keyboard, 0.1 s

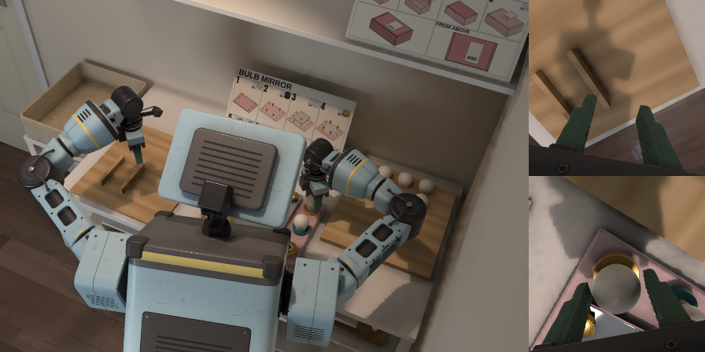R 182 1406 1189, 1 100 -1, 31 -1 -95, 55. L -359 1297 1275, 0 100 1, 35 1 -94, 43. Base. Camera 1470, 2 74 68, 100 -2 0

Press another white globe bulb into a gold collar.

R> d2 r10
